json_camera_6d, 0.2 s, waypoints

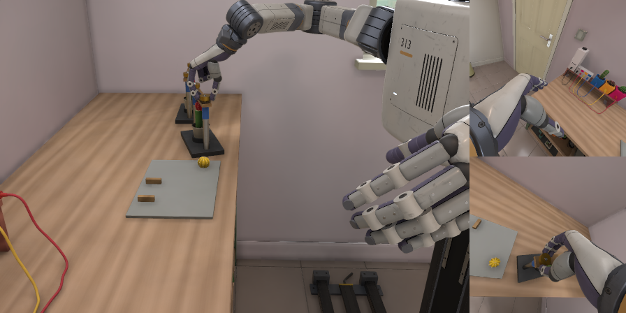R -79 -164 1178, 0 91 41, -95 -12 28, 24, tips 15 27 124, 23 67 125, 6 66 125, -10 42 58, -22 41 53. L 135 20 406, -66 38 65, 54 -36 76, 96, tips 15 12 123, 21 -106 124, 4 -106 125, -13 -107 122, -28 -104 102. Base. Camera 513, 0 -91 -42
{"right": {"position": [-0.079, -0.164, 1.178], "rotation": [-0.310, 0.391, -0.867, -0.951, -0.122, 0.284], "gripper": 0.024, "thumb": [0.015, 0.027, 0.124], "index": [0.023, 0.067, 0.125], "middle": [0.006, 0.066, 0.125], "ring": [-0.010, 0.042, 0.058], "little": [-0.022, 0.041, 0.053]}, "left": {"position": [0.135, 0.020, 0.406], "rotation": [-0.525, -0.851, -0.029, 0.542, -0.360, 0.760], "gripper": 0.096, "thumb": [0.015, 0.012, 0.123], "index": [0.021, -0.106, 0.124], "middle": [0.004, -0.106, 0.125], "ring": [-0.013, -0.107, 0.122], "little": [-0.028, -0.104, 0.102]}, "base": [0.000, 0.000, 0.000]}

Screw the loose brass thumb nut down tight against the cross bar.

{"right": {"position": [-0.079, -0.164, 1.177], "rotation": [-0.720, 0.290, -0.631, -0.694, -0.297, 0.655], "gripper": 0.010, "thumb": [0.016, 0.034, 0.123], "index": [0.024, 0.064, 0.125], "middle": [0.006, 0.063, 0.124], "ring": [-0.010, 0.042, 0.058], "little": [-0.022, 0.041, 0.053]}, "left": {"position": [0.134, 0.020, 0.406], "rotation": [-0.524, -0.851, -0.029, 0.542, -0.360, 0.759], "gripper": 0.096, "thumb": [0.015, 0.012, 0.123], "index": [0.021, -0.106, 0.124], "middle": [0.004, -0.106, 0.125], "ring": [-0.013, -0.107, 0.122], "little": [-0.028, -0.104, 0.102]}, "base": [0.000, 0.000, 0.000]}
